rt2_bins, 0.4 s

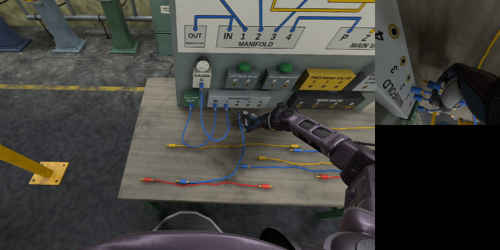R 558 -202 875, 55 83 -3, -14 5 -99, 3, tips 15 27 90, 15 48 92, 6 38 52, -9 37 47, -19 35 42. Base. Head 2 56. Camera 122 -1 1446, 56 2 -83, 3 -100 0

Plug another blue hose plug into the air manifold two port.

0 139 129 124 128 130 126 255 127 127 130 127 129 130 128 128 128 128 128 128 128 128 128 128 128 128 128 128
